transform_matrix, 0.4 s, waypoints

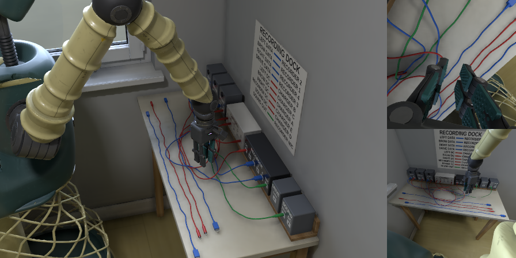R 584 -292 891, 0 0 -100, -96 -28 -1, 23. Base. Camera 76 -1418 1904, 31 75 -59, 92 -38 0
matrix: 0.282 -0.959 0.005 0.584 -0.959 -0.282 0.004 -0.292 -0.002 -0.006 -1.000 0.891; gripper: 0.023
base: 0.000 0.000 0.000

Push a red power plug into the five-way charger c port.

matrix: -0.097 -0.995 0.001 0.513 -0.995 0.097 -0.002 -0.441 0.002 -0.001 -1.000 0.885
